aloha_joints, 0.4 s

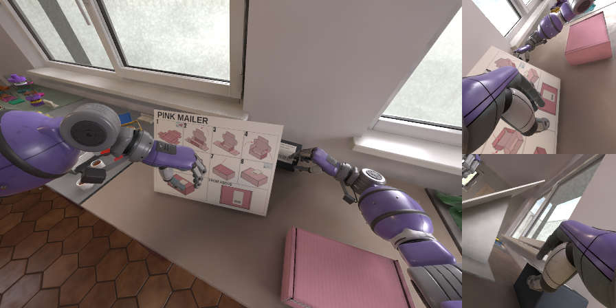R joints 58 33 -21 56 136 -64 -100, 608 -193 880, 41 71 -57, 29 50 82, 19, tips 15 23 124, 15 71 126, 6 44 74, -10 40 66. L joints 87 71 -60 129 95 -56 -17, 399 140 978, 3 -8 -100, -35 93 -9, 21, tips 15 -29 124, 21 -64 126, 4 -64 125, -12 -65 122. Torso joints 419. Base. Head 6 43. Camera 173 8 1306, 73 7 -68, 10 -100 0
[1.523, 1.233, -1.053, 2.255, 1.651, -0.985, -0.293, 0.21, 0.015, -0.029, 0.124, 0.021, -0.064, 0.126, 0.004, -0.064, 0.125, -0.012, -0.065, 0.122, 1.020, 0.583, -0.371, 0.976, 2.365, -1.111, -1.743, 0.20, 0.015, 0.023, 0.124, 0.015, 0.071, 0.126, 0.006, 0.044, 0.074, -0.010, 0.040, 0.066, 0.419, 0.000, 0.000, 0.000, 0.100, 0.749]

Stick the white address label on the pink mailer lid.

[1.523, 1.233, -1.053, 2.255, 1.651, -0.985, -0.293, 0.22, 0.015, -0.028, 0.124, 0.021, -0.065, 0.125, 0.004, -0.064, 0.125, -0.012, -0.065, 0.122, 1.046, 0.517, -0.391, 0.974, 2.320, -1.054, -1.736, 0.21, 0.015, 0.022, 0.125, 0.015, 0.071, 0.126, 0.006, 0.044, 0.074, -0.010, 0.040, 0.066, 0.419, 0.000, 0.000, 0.000, 0.098, 0.749]
